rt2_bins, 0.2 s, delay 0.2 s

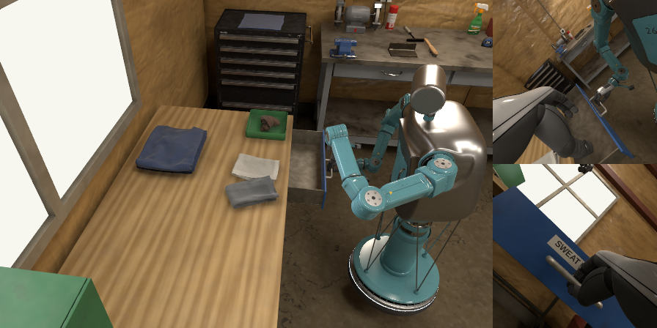R 411 -205 710, 76 1 -65, 65 1 76, 0, tips 15 48 120, 21 55 124, 4 51 123. L 452 44 1003, 0 -8 -100, -2 100 -8, 59, tips 15 -10 124, 21 -84 125, 4 -84 125. Base. Camera 631 1323 1979, 11 -76 -64, -99 -15 1

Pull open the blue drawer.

0 124 128 128 128 128 128 255 128 128 128 128 128 128 128 128 128 128 128 128 128 128 128 97 128 128 128 128 128 128 128 128 128 128 128 128
